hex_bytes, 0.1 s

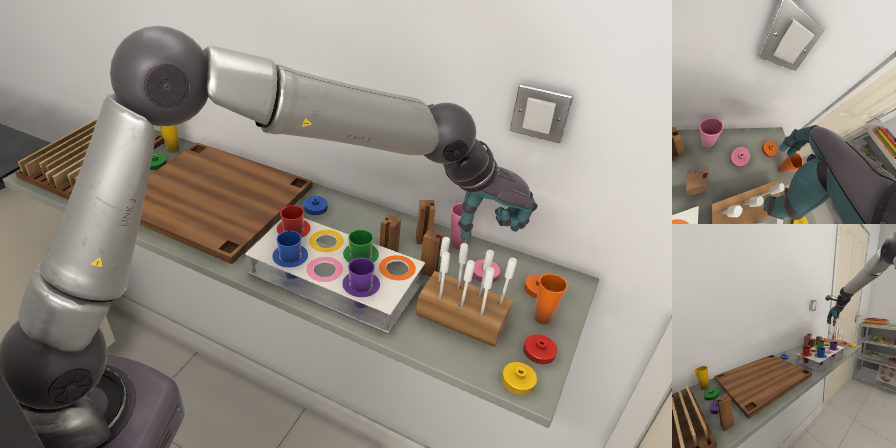R 238 588 717, 0 100 6, 95 -2 32, 66, tips 15 6 125, 24 87 125, 6 87 125, -10 40 66, -21 39 59. Base. Camera 762, 0 63 78, 100 1 0

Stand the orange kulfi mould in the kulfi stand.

7478EE8298057CA7F74E1800800800800800800800800800800800800800800800800800800
